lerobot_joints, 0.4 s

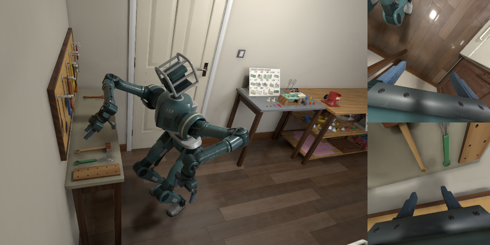R joints 114 20 -105 92 73 -86 95, 573 -101 145, 57 -26 -78, 40 92 0, 60. L joints 19 114 -27 114 109 -76 12, 317 471 57, 0 0 -100, 0 100 0, 110. Torso joints 240. Base. Camera 908 945 961, -61 -58 -54, -75 64 15
{"right_j1.pos": 114.1, "right_j2.pos": 20.3, "right_j3.pos": -104.6, "right_j4.pos": 92.2, "right_j5.pos": 73.5, "right_j6.pos": -86.4, "right_j7.pos": 95.0, "right_grip.pos": 55, "left_j1.pos": 19.3, "left_j2.pos": 114.2, "left_j3.pos": -26.9, "left_j4.pos": 114.4, "left_j5.pos": 108.8, "left_j6.pos": -75.7, "left_j7.pos": 12.4, "left_grip.pos": 100, "t1.pos": 239.9, "forward.pos": 0.0, "left.pos": 0.0, "turn_left.pos": 0.0}

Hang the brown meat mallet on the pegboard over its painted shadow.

{"right_j1.pos": 106.0, "right_j2.pos": 23.8, "right_j3.pos": -100.6, "right_j4.pos": 84.0, "right_j5.pos": 88.1, "right_j6.pos": -85.3, "right_j7.pos": 81.9, "right_grip.pos": 55, "left_j1.pos": 19.4, "left_j2.pos": 114.3, "left_j3.pos": -26.9, "left_j4.pos": 114.4, "left_j5.pos": 108.9, "left_j6.pos": -75.8, "left_j7.pos": 12.3, "left_grip.pos": 100, "t1.pos": 239.2, "forward.pos": 0.0, "left.pos": 0.0, "turn_left.pos": 0.0}
